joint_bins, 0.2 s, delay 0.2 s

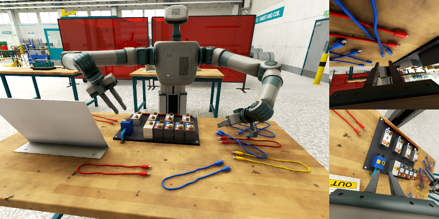R joints 88 68 -85 102 -62 85 -146, 520 -343 1027, -17 46 -87, 4 89 46, 34. L joints 82 31 -105 72 -47 101 -125, 511 190 915, -77 -22 -60, 28 -96 0, 34. Torso joints 729. Base. Camera 1325 -202 1327, -93 9 -36, 9 100 0

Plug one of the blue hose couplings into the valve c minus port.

128 128 128 128 128 128 128 68 124 128 128 126 124 125 125 56 128 128 128 128
